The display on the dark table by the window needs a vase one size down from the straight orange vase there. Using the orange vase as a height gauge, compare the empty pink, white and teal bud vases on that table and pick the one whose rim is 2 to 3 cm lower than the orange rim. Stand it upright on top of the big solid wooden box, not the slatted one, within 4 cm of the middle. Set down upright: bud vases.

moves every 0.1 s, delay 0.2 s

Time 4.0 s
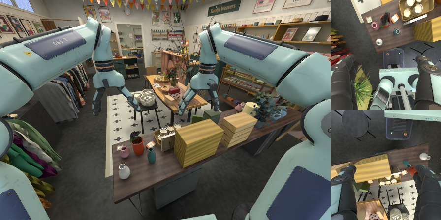C534 R544576360500600500401500488152t500408677i515590678m485590678e581533284 L449573355500600500599500512152t500592677i515409678m485409678e427533274

hold
R496503500t500504500i500497500m500497500 L496500499
R491508500t500507500i500493500m500493500 L489500497
R483515499t500510500i500490500m500490500 L480500494
R475521498t500510500i500490500m500490500 L471500492
R468527498t500509499i500490499m500490499 L464500490
R462533498t500507499i500490499m500490499 L459500489
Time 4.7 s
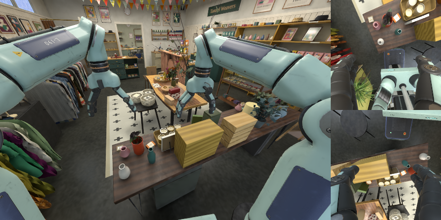C534 R541579360500600500401500488144t500416677i515583679m485583679e580533284 L444573354500600500599500512152t500592677i515409678m485409678e425533272

R459537498t500506500i500490500m500490500 L457500488
R458539497t500506500i500490500m500490500 L457500488
R458539497t500507500i500489500m500489500 L458500488
R458538497t500508500i500488500m500488500 L458499488
R458538497t500508500i500488500m500488500 L457500488
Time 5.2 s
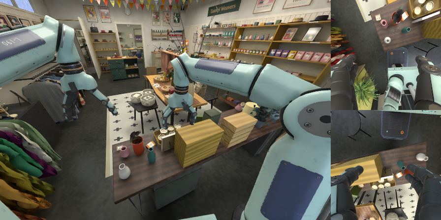C534 R519599359501600500401501488113t500429677i515565678m485565678e576534290 L421573348500600500599499512152t500592677i515409678m485409678e418532264

R458538496t500508500i500489500m500489500 L457500488
R459538497t500508500i500489500m500489500 L457500488
R458537497t500509500i500489500m500489500 L457499488
R457537497t500509500i500495500m500495500 L460500489
R456537497t500509500i500495500m500495500 L464500490
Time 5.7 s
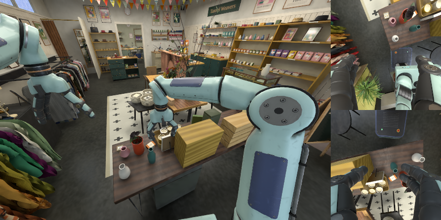C534 R497619357501600500401501488084t500441677i515548678m485548678e566537300 L399573341501600500599499512152t500592677i515409678m485409678e413533259

R456536497t500510500i500496500m500496500 L470500492
R457535498t500510500 L476500494
R456535498t500505499i500495499m500495499 L484500496
R456535498t500501500i500499500m500499500 L490500497
R456535498t500502500 L495500498
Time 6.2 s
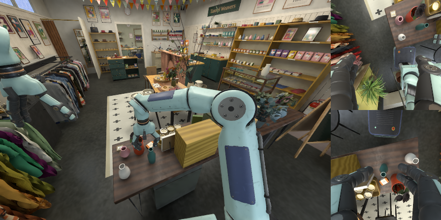C534 R474638355501600500401501488062t500456677i515541678m485541678e550544312 L382573337500600500599500512152t500592677i515409678m485409678e411534258

R455535498
R455535498
R456535498
R457536498
R457537499
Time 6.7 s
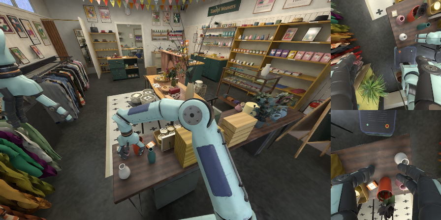C534 R451657354501600499401500488059t500458676i515540678m485540678e530555321 L380573336500600500599500512152t500592677i515409678m485409678e410534258

R461536499
R468534500
R478530500e479525506
R487525501
R494517501
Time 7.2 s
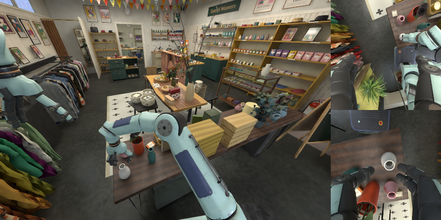C534 R431675353501600499401501488059t500458676i515540678m485540678e509571325 L381573336500600500599500512152t500592677i515409678m485409678e410534258

R498508501
R500503500
hold
hold
R500500500
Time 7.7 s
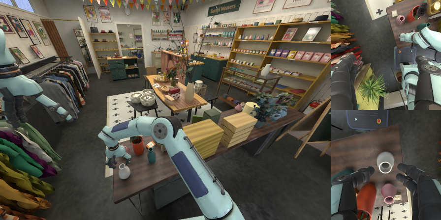C534 R429682353500600500401500488059t500458676i515540678m485540678e506577326 L381573336500600500599500512152t500592677i515409678m485409678e410534258

R501505500
R501512500t500502500i500498500m500498500
R502517500t500505500i500495500m500495500
R501518500
R501515500t500505500i500495500m500495500
R500511500t500505500i500495500m500495500
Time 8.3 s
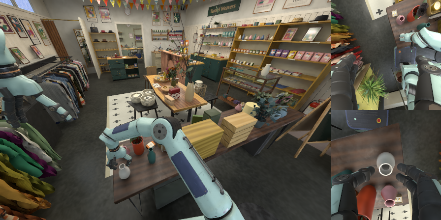C534 R429686353500600500401500488056t500460677i515538678m485538678e505578327 L381573336500600500599500512152t500592677i515409678m485409678e410534258

R500506500t500505500i500495500m500495500
Rt500505500i500495500m500495500
Rt500505500i500495500m500495500
Rt500505500i500495500m500495500
Rt500505500i500495500m500495500
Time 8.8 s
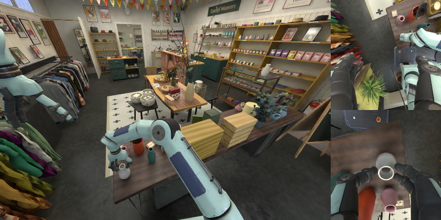C534 R429691353500600500401500488040t500468677i515531678m485531678e504581328 L381573336500600500599500512152t500592677i515409678m485409678e410534258

Rt500505500i500495500m500495500
Rt500499500i500495500m500495500
Rt500498500i500495500m500495500
Ri500501500m500495500
Ri500502500m500499500
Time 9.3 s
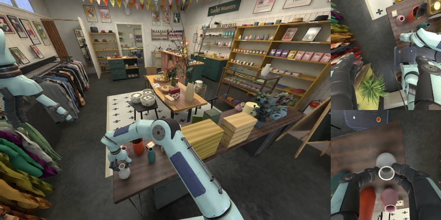C534 R429691353500600500401500488028t500473677i515524678m485524678e504581328 L381573336500600500599500512152t500592677i515409678m485409678e410534258

Rt500507498i500496499m500497499
Rt500511497i500491498m500494498
Rt500508498i500494498m500495498
Rt500508498i500494498m500494498
Rt500509497i500493498m500493497
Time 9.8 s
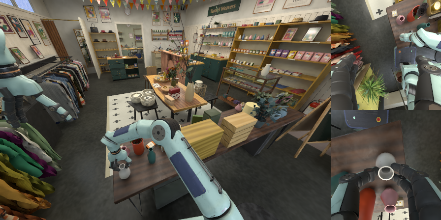C534 R429691353500600500401500488026t500473676i515522678m485521678e504581328 L381573336500600500599500512152t500592677i515409678m485409678e410534258

R500496500t500510497
R500491500i500492498m500492498
R502483501t500511497m500492498
R506475502t500510497
R512466504t500511497i500491497m500491497
R519458506t500512496i500490496m500490496
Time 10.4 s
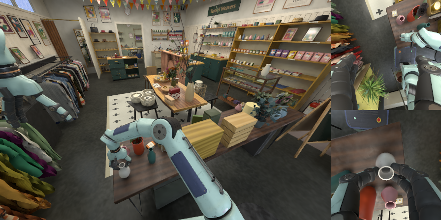C534 R430686353500600500401500488025t500474676i515521678m485521678e505579327 L381573336500600500599500512152t500592677i515409678m485409678e410534258

R525454508t500514495i500489496m500489496
R528454509
R531455510
R533457511
R535458511
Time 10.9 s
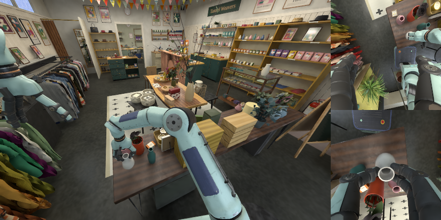C534 R441665357499600500401499488022t500475676i515520677m485520677e517566325 L381573336500600500599500512152t500592677i515409678m485409678e410534258

R537460512
R538461512e532483494
R540463513e531484494
R541465514e530485492
R542466514
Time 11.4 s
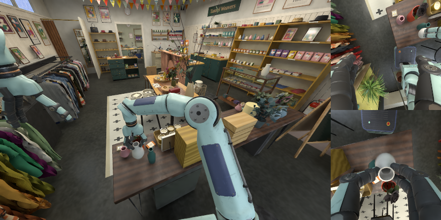C534 R458645362499600500401499488022t500475676i515520677m485520677e534554321 L381573336500600500599500512152t500592677i515409678m485409678e410534258

R543468514
R544470515
R545472515
R546473515
R547475516
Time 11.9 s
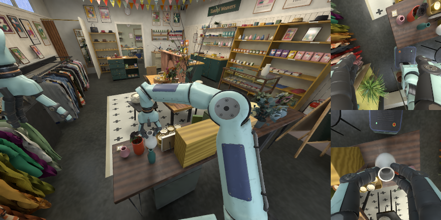C534 R483627371499600500401499488022t500475676i515520677m485520677e551546316 L381573336500600500599500512152t500592677i515409678m485409678e410534258

R547477516
R548479516
R549481517
R550483517
R551485517
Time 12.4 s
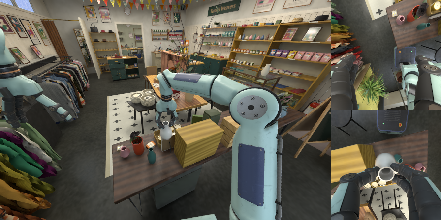C534 R505616378499600500401499488022t500475676i515520677m485520677e563542310 L380573336500600500599500512152t500592677i515409678m485409678e410534258

R551487517
R551490518
R552492518
R552495518
R552499518
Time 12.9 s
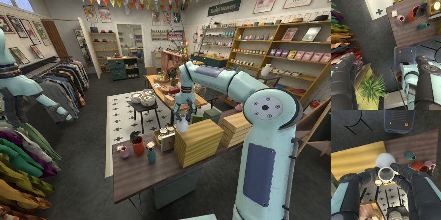C534 R535608388499600500401499488022t500475676i515520677m485520677e573542308 L380573336500600500599500512152t500592677i515409678m485409678e410534258

R551502517500500499500
R547506516
R540510514
R531514511
R522517508
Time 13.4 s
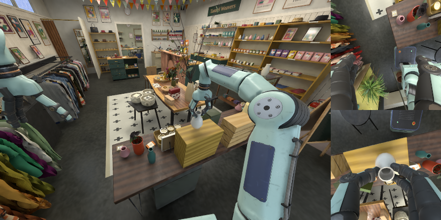C534 R561609397500600500401500488022t500475676i515520677m485520677e579545310 L380573336500600500599500512152t500592677i515409678m485409678e410534258

R512516504
R505513502
R501509500
R500506499
R500503500
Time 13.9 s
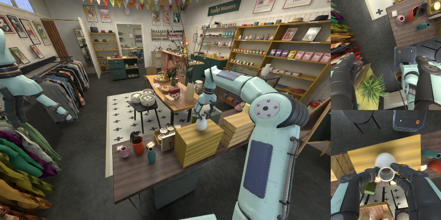C534 R569617400500600500401500488022t500475676i515520677m485520677e583548312 L380573336500600500599500512152t500592677i515409678m485409678e410534258

hold
hold
hold
R500500499
R500502499
R500503500
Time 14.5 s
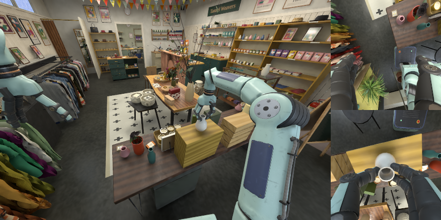C534 R569619400500600500401500488022t500475676i515520677m485520677e583548312 L381573336500600500599500512152t500592677i515409678m485409678e410534258

R500504500
R500504500
R500499500
R499499500
hold
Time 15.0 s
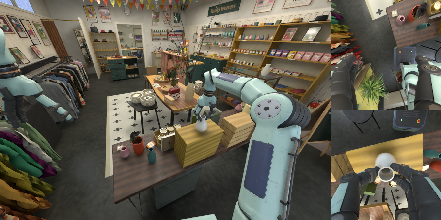C534 R569620400500600500401500488022t500475676i515520677m485519677e584548313 L380573336500600500599500512152t500592677i515409678m485409678e410534258

hold
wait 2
Rt500508498i500493498m500494498
Rt500502500i500498500m500498500
Rt500499500i500501500m500501500
hold
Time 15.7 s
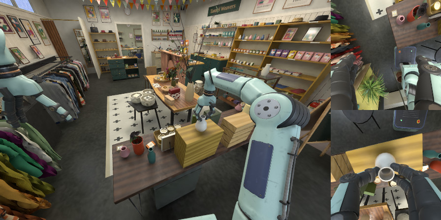C534 R569620400500600500401500488022t500475676i515520677m485519677e583548312 L380573336500600500599500512152t500592677i515409678m485409678e410534258

Rt500500499i500501499m500501499
Rt500500499i500501500m500501500
Rt500497500i500504500m500504500
Rt500492500i500511500m500512500
Rt500488500i500512500m500513500
Rt500490500
Rt500497500m500504500
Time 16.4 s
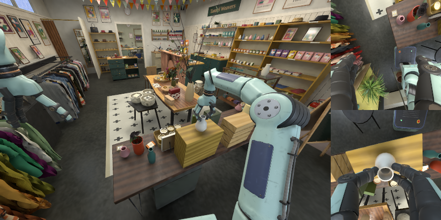C534 R569620400500600500401500488030t500471676i515524678m485523677e583548312 L380573336500600500599500512152t500592677i515409678m485409678e410534258

Rt500502501
hold
Rt500502500
R500499500t500497500i500504501m500504501
R500494500t500493500i500507501m500508501
